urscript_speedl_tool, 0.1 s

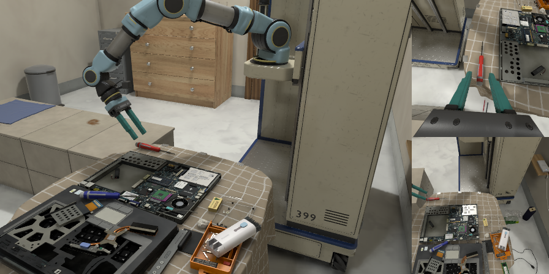R -232 458 1038, 59 76 -27, -41 -1 -91, 40. Camera 513, 0 41 91, 100 0 0

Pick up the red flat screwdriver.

speedl(in_tool([-0.047, 0.002, 0.088, 0.00, 0.00, 0.00]), a=5)
rq_move(132)
